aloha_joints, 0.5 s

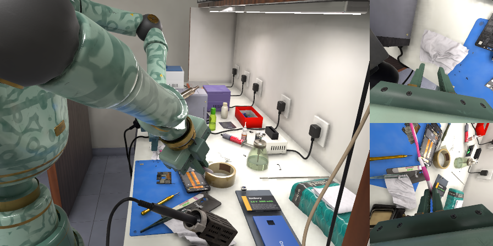R joints 96 39 -121 109 -141 34 -53, 498 -97 907, 40 45 -80, 52 61 60, 7. L joints 88 28 -127 105 100 -93 125, 361 230 808, -8 41 -91, 19 -89 -42, 34. Torso joints 356. Base. Camera 443 -660 1234, 3 93 -37, 100 -2 2
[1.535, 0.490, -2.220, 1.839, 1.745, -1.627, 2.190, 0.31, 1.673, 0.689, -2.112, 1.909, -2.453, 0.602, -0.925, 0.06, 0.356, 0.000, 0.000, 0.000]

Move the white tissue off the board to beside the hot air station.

[1.615, 0.492, -2.212, 1.901, 1.828, -1.668, 2.217, 0.31, 1.673, 0.689, -2.113, 1.908, -2.451, 0.600, -0.925, 0.00, 0.356, 0.000, 0.000, 0.000]
